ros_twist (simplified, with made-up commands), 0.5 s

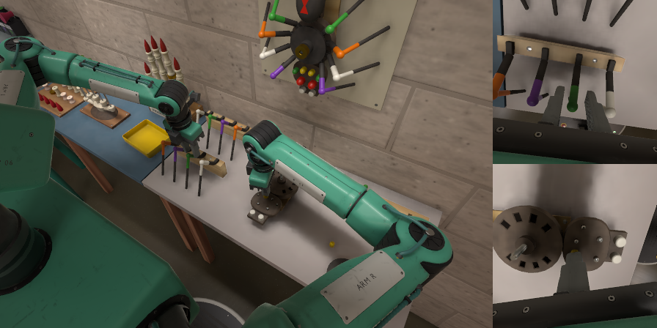R 512 -41 88, 0 -1 -100, -97 -25 0, 0. L 502 221 124, 4 0 -100, -1 -100 0, 30. Base. Camera 103 -323 801, 50 41 -76, 56 -82 -8

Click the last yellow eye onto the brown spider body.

right_twist: {linear: {x: -0.007, y: -0.150, z: 0.002}, angular: {x: 0.00, y: 0.00, z: -0.02}}
right_gripper: {position: 0.030}
left_twist: {linear: {x: -0.001, y: 0.000, z: 0.001}, angular: {x: 0.00, y: 0.00, z: 0.00}}
left_gripper: {position: 0.030}
cmd_vel: {linear: {x: 0.000, y: 0.000}, angular: {z: 0.000}}
